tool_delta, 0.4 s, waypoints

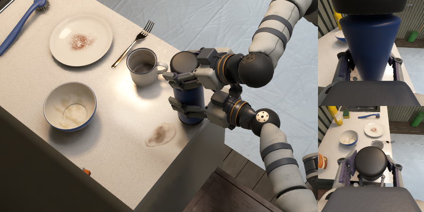R -38 950 600, -65 61 46, 58 0 82, 72. L -38 1075 602, -80 25 54, 56 -1 83, 72. Camera 1204, -9 88 46, 100 10 0

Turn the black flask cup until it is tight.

R499502500483500513490 L500501500500499501490
